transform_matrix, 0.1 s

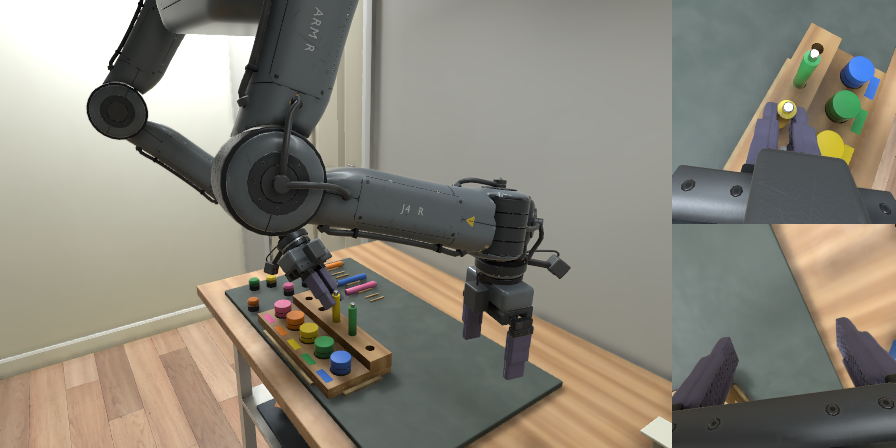R 245 -294 125, 2 0 -100, -26 -97 0, 94. L 149 14 96, 24 -67 -70, -94 -34 0, 15. Base. Camera -260 -663 527, 50 80 -32, 85 -53 -1
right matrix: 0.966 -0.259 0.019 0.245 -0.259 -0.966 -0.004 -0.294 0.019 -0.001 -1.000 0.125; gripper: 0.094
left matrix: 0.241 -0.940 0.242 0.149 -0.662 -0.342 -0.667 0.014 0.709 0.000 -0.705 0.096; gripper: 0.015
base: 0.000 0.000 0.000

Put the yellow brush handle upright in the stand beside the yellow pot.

right matrix: 0.966 -0.258 0.019 0.245 -0.258 -0.966 -0.004 -0.294 0.019 -0.001 -1.000 0.125
left matrix: 0.242 -0.940 0.242 0.149 -0.663 -0.342 -0.666 0.015 0.709 0.001 -0.705 0.096; gripper: 0.030
